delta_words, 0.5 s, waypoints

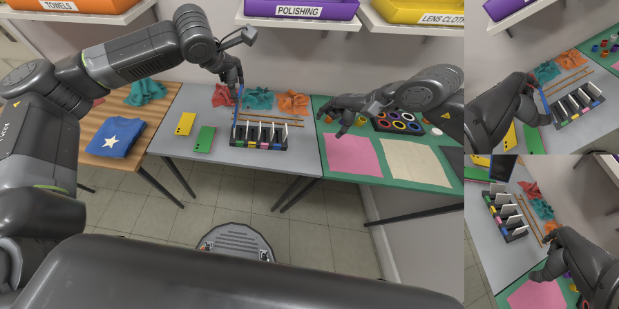R 315 385 354, 0 100 0, -43 0 90, 50, tips 15 2 125, 15 91 126, 7 44 74, -10 41 66, -21 39 60. L 18 315 434, 27 96 -8, -24 -1 -97, 43, tips 16 -8 124, 16 -87 125, 6 -45 62, -10 -43 56, -22 -42 51. Base. Head 8 54. Camera 556, -1 85 53, 100 1 0

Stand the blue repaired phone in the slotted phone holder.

R right 0 open 1t500500500i500500500m500500500r500500500l500500500 L right 57 near 5 tipnear 1 ccw 4 tipright 1 close 15t501472496i502528496m500500500r500500500l500500500 E500500
